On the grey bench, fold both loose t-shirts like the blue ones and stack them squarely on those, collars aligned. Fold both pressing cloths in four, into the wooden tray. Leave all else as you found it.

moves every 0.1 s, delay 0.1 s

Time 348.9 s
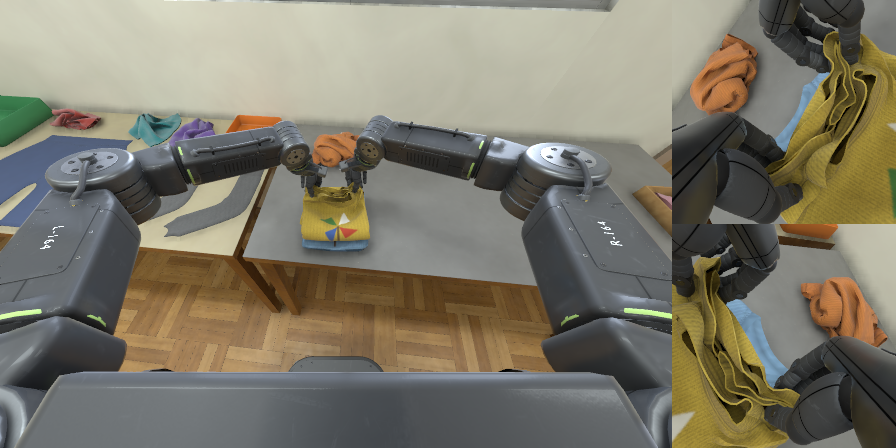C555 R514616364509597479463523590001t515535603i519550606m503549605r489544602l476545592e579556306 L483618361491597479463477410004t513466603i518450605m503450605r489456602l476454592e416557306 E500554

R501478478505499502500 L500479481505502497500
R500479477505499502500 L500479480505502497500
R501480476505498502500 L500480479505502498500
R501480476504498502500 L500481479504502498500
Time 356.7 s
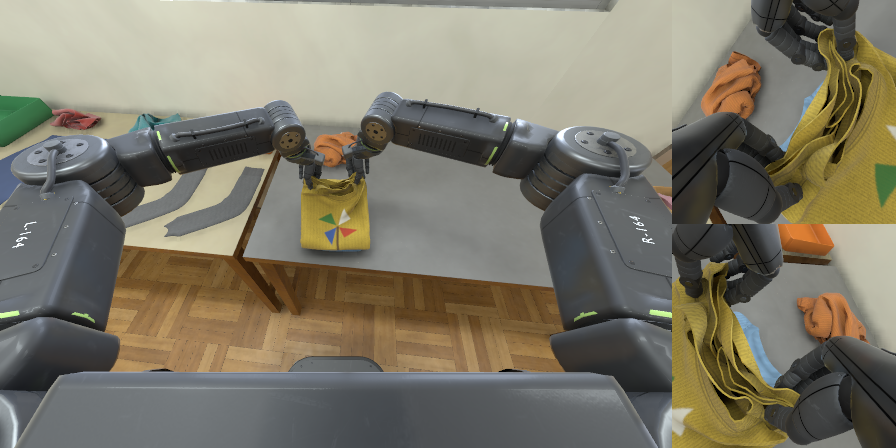C555 R514606362510597478460525588001t515536603i519550606m503549605r489544602l476545592e581551306 L484608360490597478459476412004t514466603i518450605m503450605r489456602l476454592e415553306 E500554

R500517515498502499500 L500516515498498501500
R500518515498502498500 L500517514498498502500
R500518514498502498500e481507505 L500517513497498502500
R500518512498502498500 L500517512497498501500e517507505
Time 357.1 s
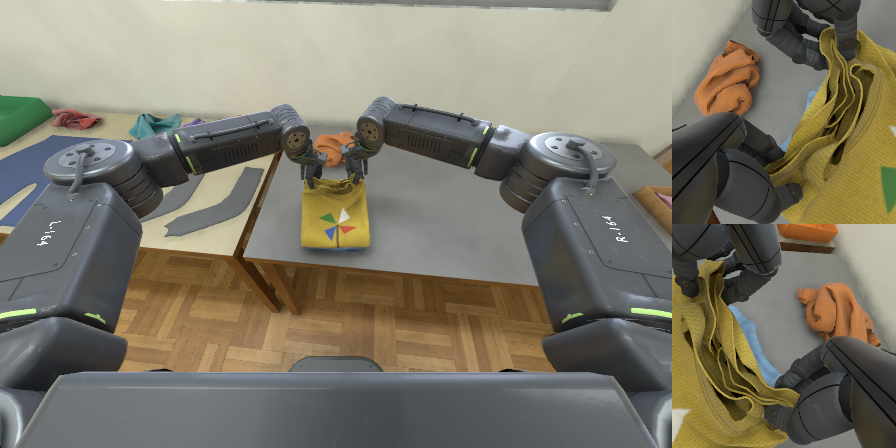C555 R514611368511596474462528588001t515535603i519550606m503549605r489544602l476545592e575554308 L484613365489596474462472412004t513466603i518450605m503450605r489456602l476454592e420556308 E500554

R500517511498502499500 L500517510498498501500
R500517510498502499500 L500516509498498501500
R499517509498502499500 L500516508
R500517508 L500515508498498501500
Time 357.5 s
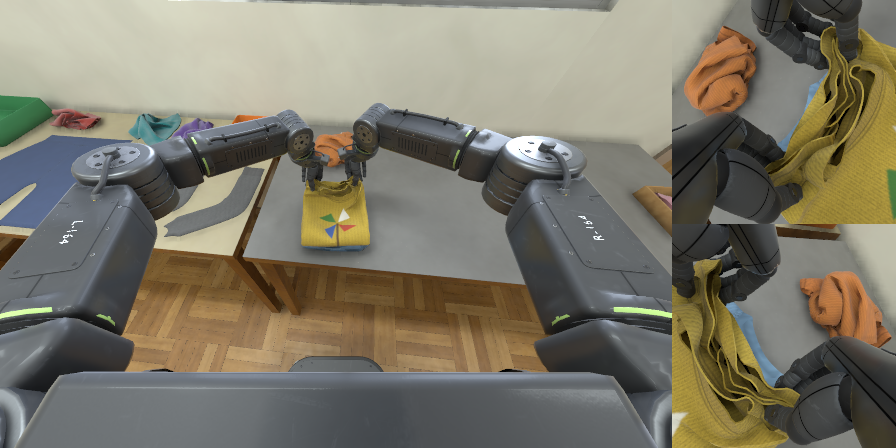C555 R514617371511595471465532588001t515535603i519550606m503549605r489544602l476545592e570556309 L484619368488595471464469412004t513466603i518450605m503450605r489456602l476454592e425558309 E500554

R500517507499501499500 L500515507
R500516506499501499500 L500515506499499501500
R500516506498501499500 L501515505499499501500
R500515505 L500514505499499501500
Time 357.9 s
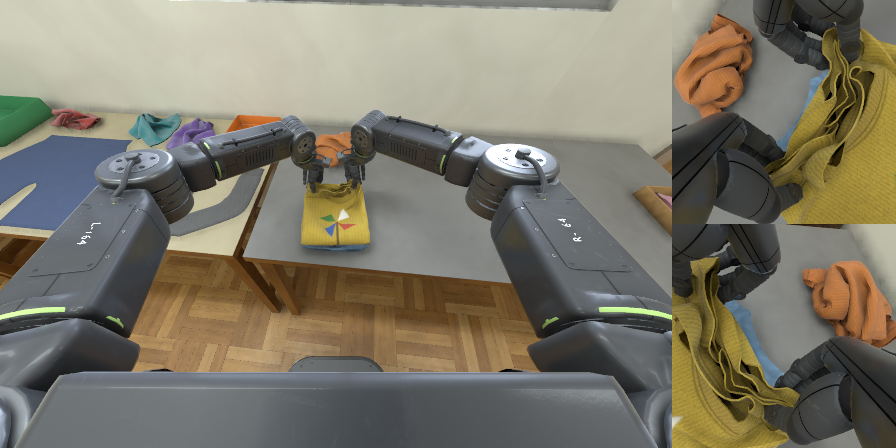C555 R514624374512594468466534588001t515535603i519550606m503549605r489544602l476545592e563560310 L484625371488594469466466412004t513466603i518450605m503450605r489456602l476454592e430562310 E500554

R500514505499501499500 L500514504498499501500
R500514504499501499500 L500513504
R500513503 L500512503499499501500
R500512502499501500500 L500512502
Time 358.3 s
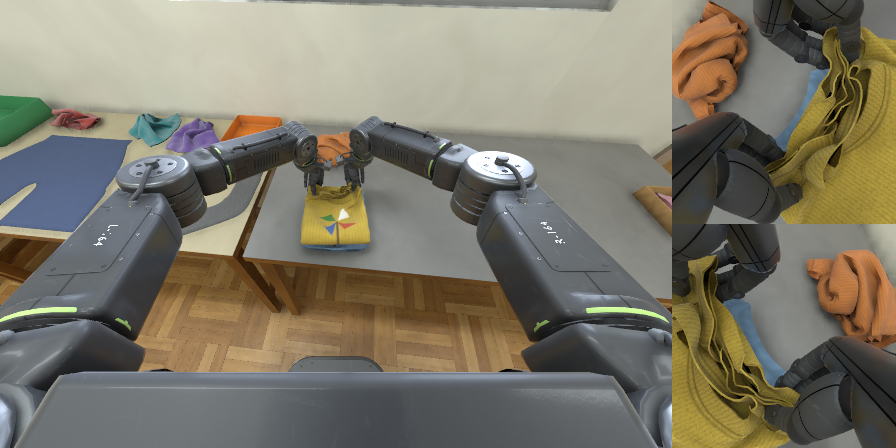C555 R514629376513593466468536587001t515535603i519550606m503549605r489544602l476545592e558563310 L484630373487593466467464413004t513466603i518450605m503450605r489456602l476454592e434564310 E500554

R500511502 L500510502499499501500
R500510501499501500500 L500509501
R500509501 L500508501
L500506500
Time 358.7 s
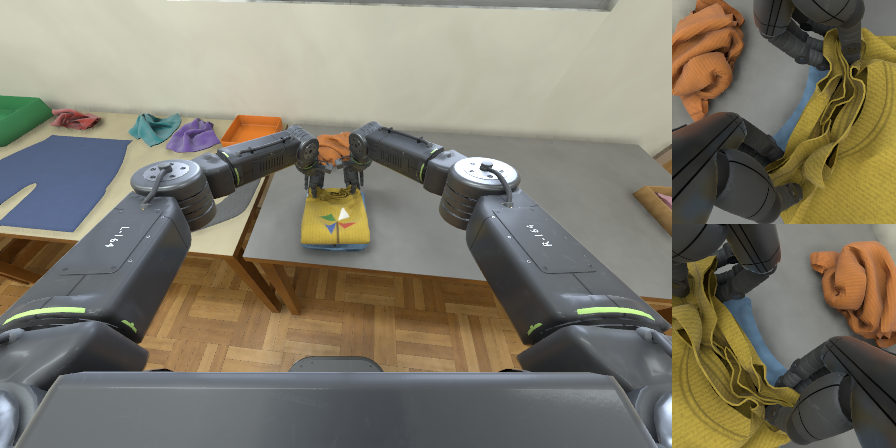C555 R514633378512593465468537587001t515535603i519550606m503549605r490544602l476545592e555566310 L484633374487593465468463413004t513466603i518450605m503450605r489456602l476454592e437566310 E500554

R500503499500500499500 L500503499500500500500
hold
hold
R501499498
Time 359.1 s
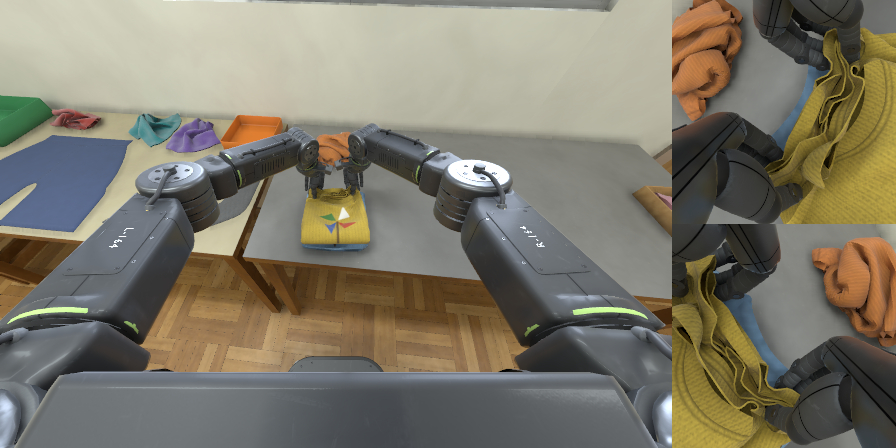C555 R514634378513593465469537587001t515535603i519550606m503549605r490544602l476545592e553566310 L484634374487593465468463413004t513466603i518450605m503450605r489456602l476454592e438567311 E500554

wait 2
R501501499 L500501500
R501503501 L500503501
R501505503 L500505502
R501506504 L500505503
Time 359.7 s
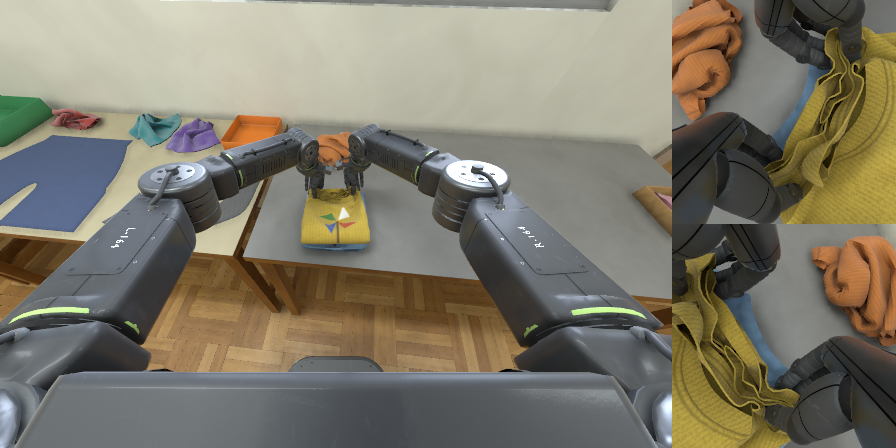C555 R514634378513593465469538587001t515535603i519550606m503549605r490544602l476545592e553567310 L484635375487593465468463413004t513466603i518450605m503450605r489456602l476454592e438567311 E500554

R501507503 L500506503
R502506503501501500500 L500506503501499500500t502482493
R502505503506506502500t499511495i499490496m500496498r500502500l500502500 L499505503505494499500t501488495i500509497m500505498r500498500l500499500
R503504504511511503500t498501499i499497498m500499499r500505500l500506500 L498504503510489497500t500498499i500503499m500501499r500494500l500495500
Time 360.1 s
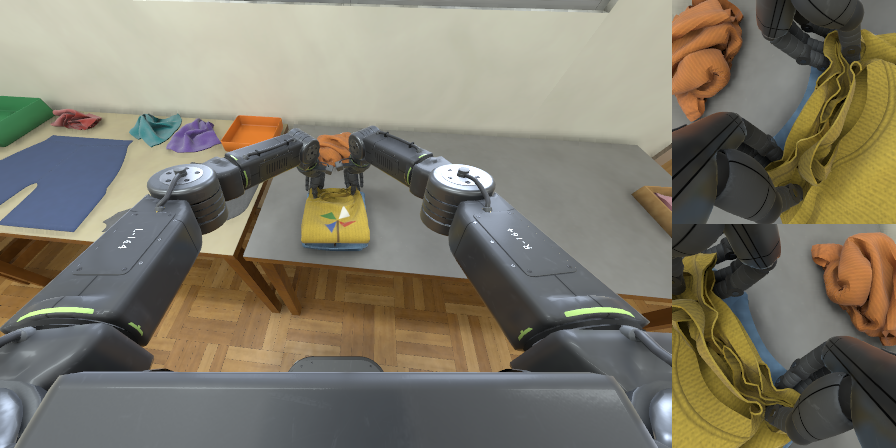C554 R514636381512593466470536588002t515535603i519549605m503549605r490544602l476545592e549568310 L484636377488593466469464412005t514467603i518450605m503449605r489455602l476454592e441568311 E500554

R503503503514510504500t498491501i499504500m500504500r500510500l500509500 L498504503514490496500t499508501i500496500m500496500r500490500l500493500
R502503503516506505500t497494501i499503500m500502500r500506500l500506500 L499503503516494495500t499506501i500497500m501498500r500493500e473498496
R501502502517502505500t497490501i499508501m500508501r500508500l500507500 L500502502517498495500t499509501i500493500m501494500r500492500l500492500
R500501501517501505500t497493500i500505500m500503500r500503500e529497496 L500501501517499496500t499506501i500496500m500498500r500497500l500495500
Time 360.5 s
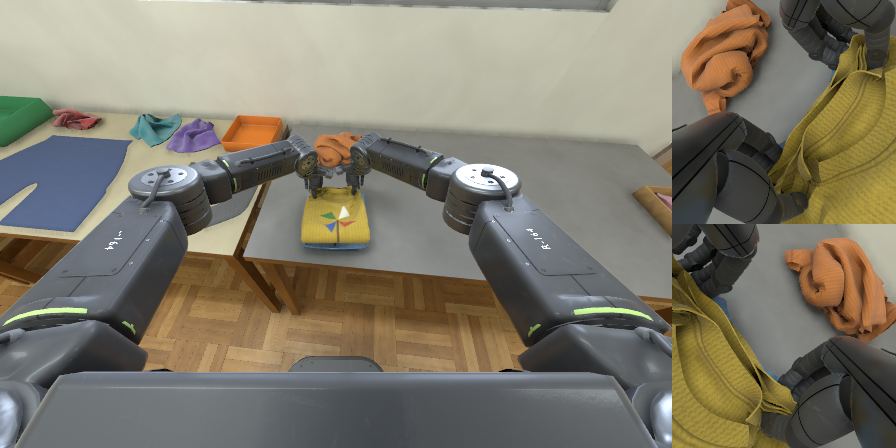C555 R515636382506598479477522595013t515527604i518552605m503552605r489552602l476553592e558568310 L484636378494598479476478405016t514475604i518446605m503447606r489447602l476447592e434568310 E500554

R501501500517500505500t496490500i500507500m500506500r500507500l501508500 L500501501517500496500t498509501i499493500m500494500r500494500l501492500
R501501501517500505500t496493500i500501500m500501500r500503500l501503500 L500501502517500496500t498506500i500498500m500498500r500497500l501496500
R501501501517499505500t496489500i500505500m500506500r500507500l500506500 L499501502517500495500t498509500i500496500m500494500r500494500l500494500
R501501501517499505500t496492500i500502500m500503500r500503500l500503500 L499501501517500495500t498506500i500499500m500498500r500498500l500498500
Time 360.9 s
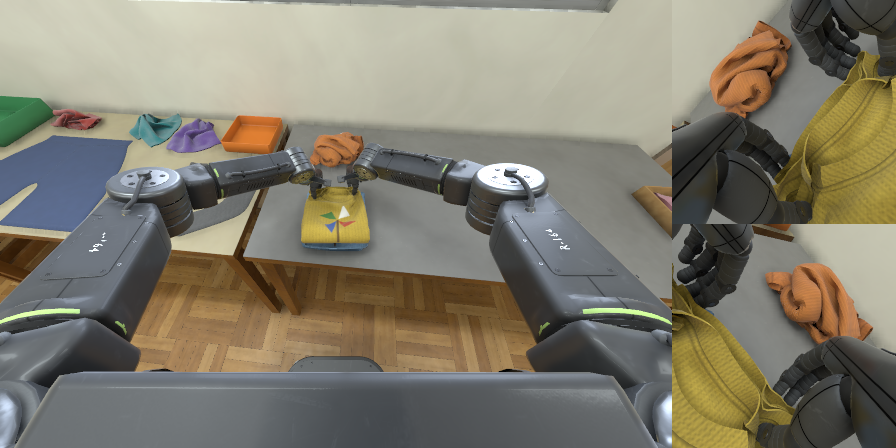C554 R514636384501600498477502597026t514519604i517558605m503557605r489558602l477560592e567567309 L484636380499600498476498403029t513482604i518440605m504441606r489441602l477439592e427567309 E500554

R501501501517499505500t496489500i500506500m500507500r500506500l500507500 L499502501517500495500t498508500i500495500m500494500r500495500l500495500
R501501502516500505500t495490500 L499502502517500496500t498507500
R501502506512500503500l500503500 L499502506512501497500t497506500
R502504510 L499503510i500499500
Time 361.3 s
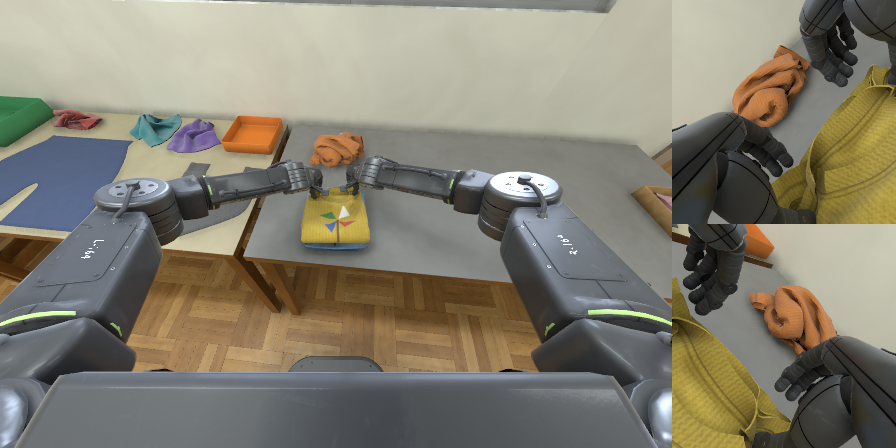C554 R514635386496599516477483596039t514512604i517564605m503564606r489564602l477567592e572569307 L484635382504599516476517404040t514489604i518436605m504436606r489436602l477434592e422571307 E500554

R503505514t495495500 L498505514503500499500t497502500
R504505516t494498500e489500503 L498505516502500500500t497499500
R504506517t494502501e488499503 L498506518t496495500
R504505517t493505501 L498506518t496491500
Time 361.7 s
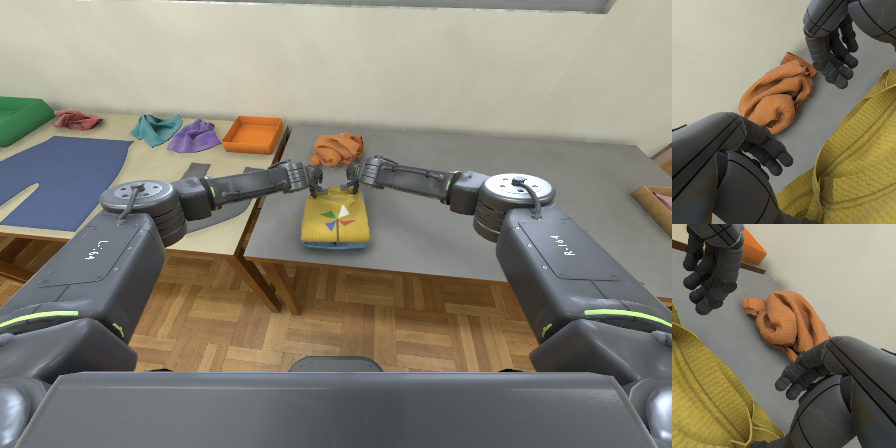C554 R514634390495598519477480595047t514505604i517564605m503565606r489565602l477567592e571570308 L484634386505598519476520405048t514496604i518435605m504435606r489435602l477434592e423572308 E500554

R503504517t494507500 L498506518t496489500
R503505517t495510500 L498506518t497486500
R503505517t496512500 L498506518t497484500e514500504
R503504516t500504500i500499500m500499500r500499500l500499500 L497505517t500492501i500502500m500501500r501501500l500501500
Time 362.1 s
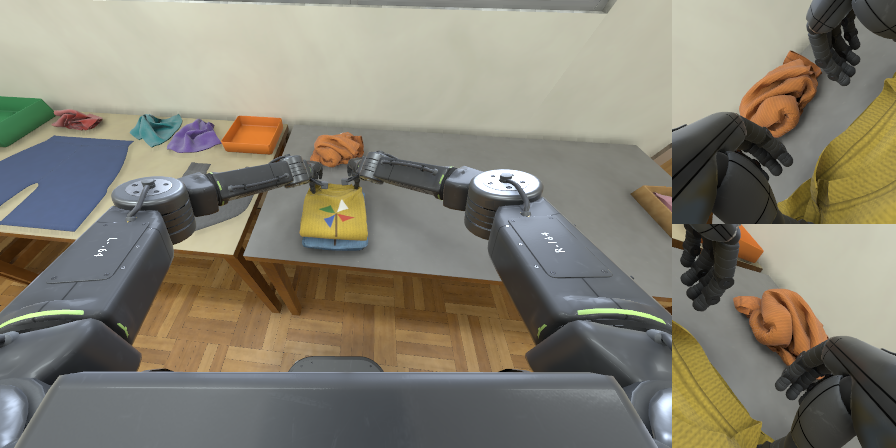C554 R515634395495598519477480595046t510506605i517564605m503565606r489565602l477567592e567570309 L484634391505598519476519405047t511495604i518435605m504435606r489435602l477434592e427571309 E500554

R503500512501499500500t502509499i500495499m500497499r500494500l500494500 L497502513502501500500t501489500i500505499m500504499r501506500l500506500
R503496508501498500500t503504500i500503500m500503500r500503500l500503500 L497498509501502500500t501496500i500502500m500502500r501500500l500500499
R503491504500498500500t502505500 L496493506501503500500i500499500m500499500r500498500l500498500
R504485501500497500500t502500500i500506500r500507500l500506500 L496487504501504500500t500498500i500494500m500495500r500493500l500494500
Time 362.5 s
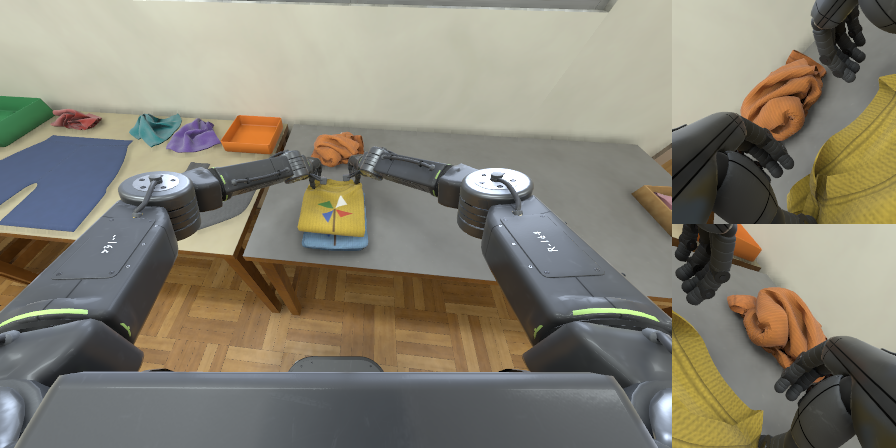C555 R516634397495598519475480595041t512512605i517565605m503566605r489565602l477568592e564569308 L483633394505598518474519405041t512491605i518438605m504437605r490437602l477435592e429569309 E500554

R504481499499497500500t500498500i500504500m500503500r500504500l500504500 L496482501500505500500t500499500i500493500m500494500r500494500
R504479498499496500500 L495480500500506500500i500495500m500496500l500496500
R505480498499496500500t500496500i500503500m500503500r500503500l500503500 L496479500499506500500t500503500i500495500m500496500r500496500l500495500
R504481498499496500500r500502500l500501500 L496481501499505500500t500502500i500498500m500498500
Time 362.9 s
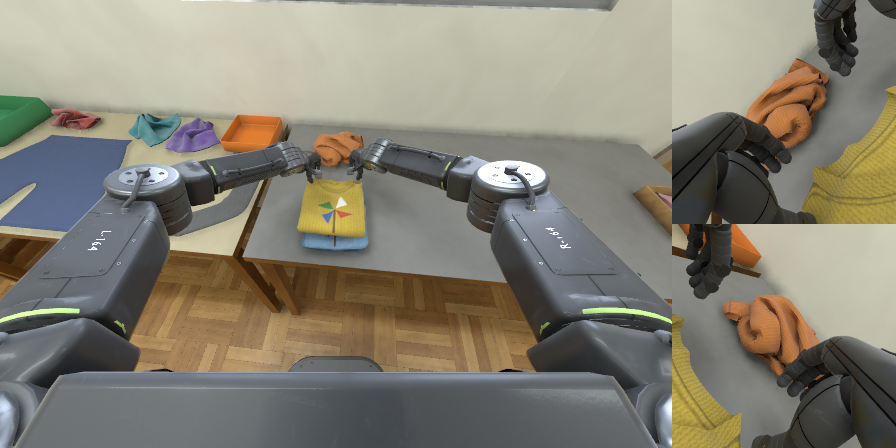C555 R518628398495598518472481594047t513510605i517569605m503569605r489570602l477572592e567565309 L482628394506598518469519407047t512490605i518431605m504431605r490431602l477429592e427565309 E500554

R504484498t500497500i500503500m500503500r500503500l500502500 L496484501499505501500t500503500i500497500m500497500r500497500
R504487498499498500500t500498500e502491502 L497487500l500498500
R502491498i500501500 L498491499499503500500l500499500
hold
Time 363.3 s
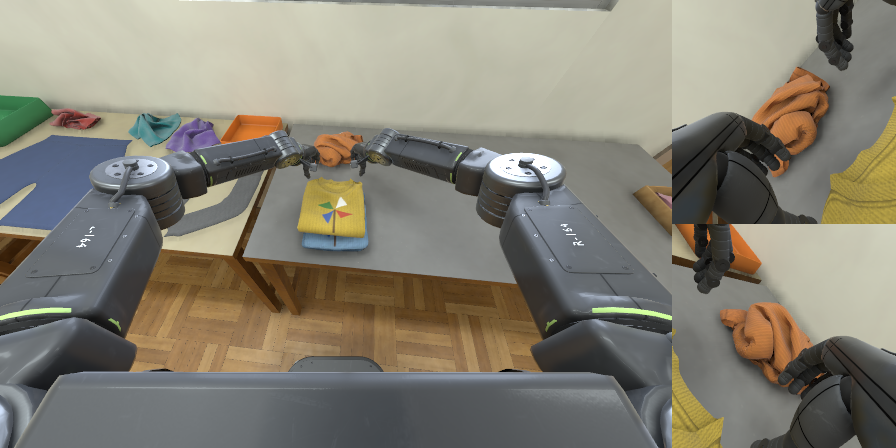C555 R519624397495598517469482593052t513507605i518572605m503572605r489572602l476574592e569563308 L481624395506598517465518408052t512493605i518428605m503429605r490428602l477426592e426563309 E500554

hold
Rl500501500 L500499499500500500500
hold
hold
Rl500501500
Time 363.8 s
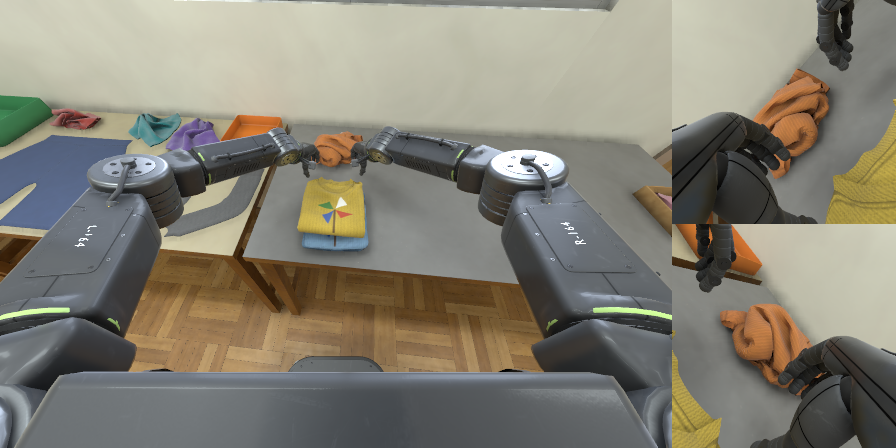C555 R519623397494598517469482593052t513507605i518572605m503572605r489572602l476575592e569561309 L481623395506598516464517408052t512493605i518428605m503428605r490428602l477426592e425562309 E500554

hold
R500499497 L501500497
hold
Rl500499500
hold
Rl501499500
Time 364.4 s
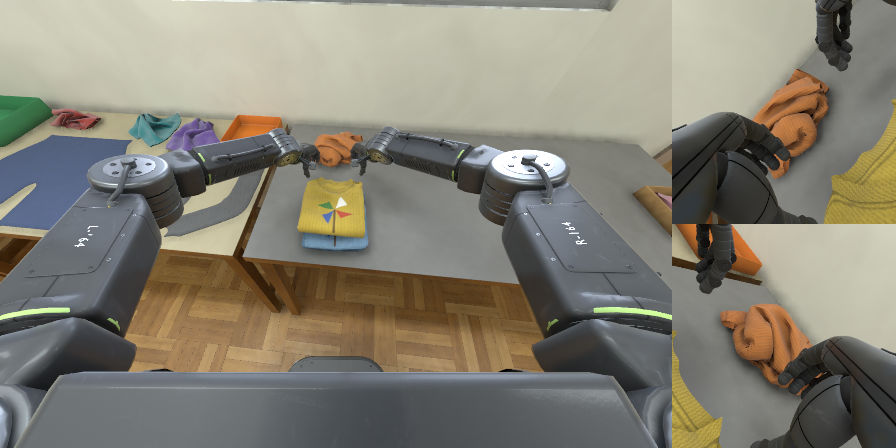C555 R519623397494598517469482593052t513507605i518572605m503572605r489572602l477574592e570561309 L481623395507598516464517408052t512493605i518428605m503428605r490428602l477426592e425562309 E500554

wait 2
R498499492499499500500 L500499493500501500500
R495499486 L500499488499502501500
R493499479498498499500 L499500482498503501500
R491500475498497499500 L499500479498504502500e488494496
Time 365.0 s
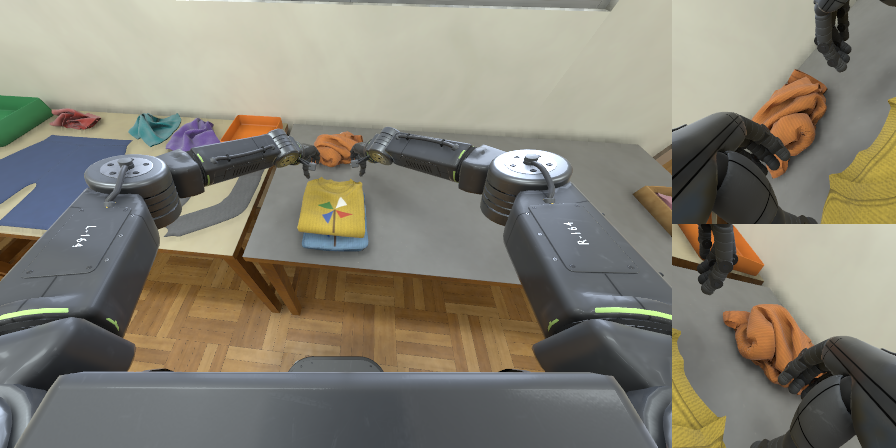C555 R518623396494599516468483593052t513507605i518572605m503572605r489572602l477574592e571561308 L481623393506599516463517409052t512493605i518428605m503428605r490428602l477426592e424562308 E500554

R490501472497497498500 L500501476497505501500
R490502470497496499500 L500502475497506502500
R489503469496496498500 L500503474496507502500
R489504469496495499500 L500504474496507502500
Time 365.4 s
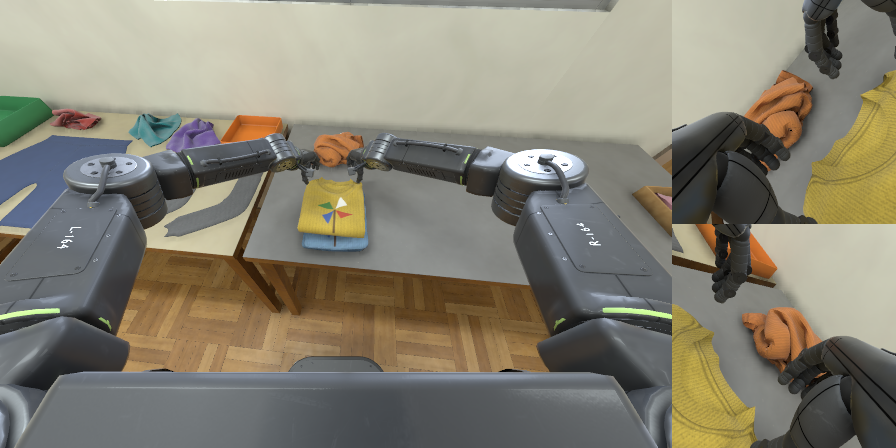C555 R515624386496599513464486592052t513507605i518572605m503572605r489572602l477574592e576560307 L480624386505599512457513411052t512493605i518428605m503428605r490428602l477426592e418560307 E500554

R489505470496495498500 L500505475496508502500
R490505472496495498500e504497499 L500506476496508502500
R491506474496495498500e500497501 L500507479496508502500
R492507477495495498500 L500508481496508502500
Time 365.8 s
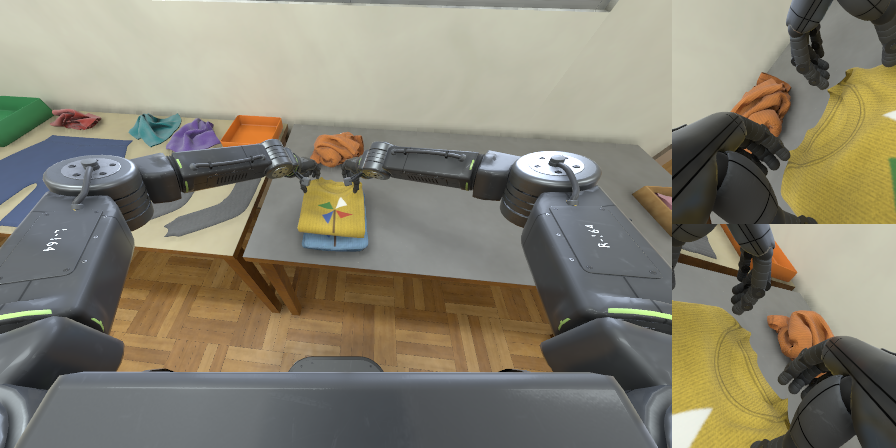C555 R511625377497600509459491591052t513507605i518572605m503572605r489572602l477574592e578559307 L480626378504600508449509414052t512493605i518428605m503428605r490428602l477426592e414560305 E500554

R493508481495495498500 L501509484495508502500
R494509484495495498500 L501510487495508502500
R496510488496496499500 L501510492496507502500
R497510492496496499500 L501511495497506502500
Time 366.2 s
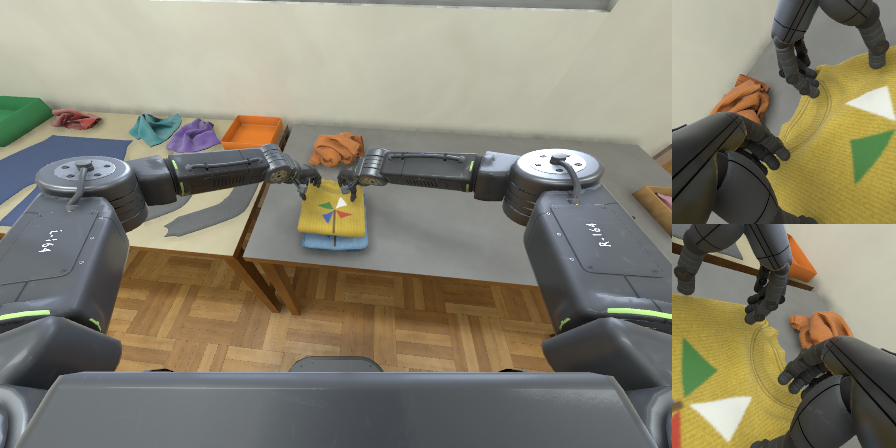C555 R509628371499600504455496589052t513507605i518572605m503572605r489572602l477574592e578559307 L480629373502600503442504418052t512493605i518428605m503428605r490428602l477426592e414560305 E500554

R499511495497497499500 L500512497e507503503
R499513497 L500514498499502501500
R500515498 L500514498
R500517499 L500515498
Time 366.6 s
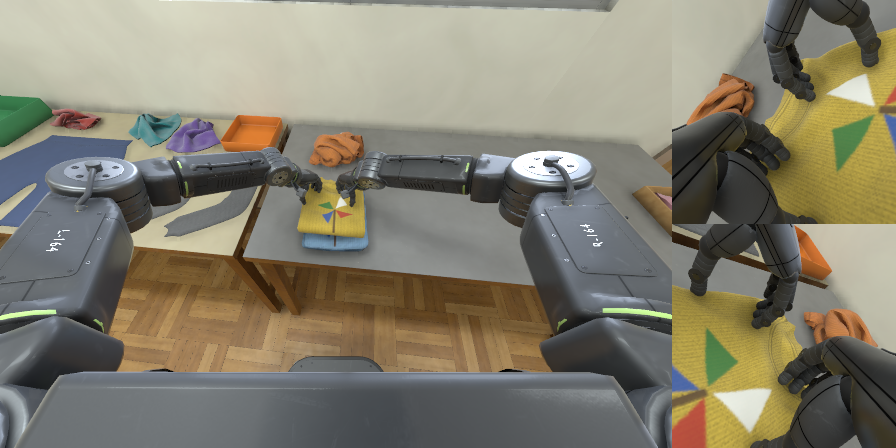C555 R508632369500600500451500587052t513507605i518572605m503572605r489572602l477574592e576561307 L480633372500600500438500422052t512493605i518428605m503428605r490428602l477426592e416561306 E500554

R500516499 L500514498
R500515498 L500513499
R501512498
L500511499
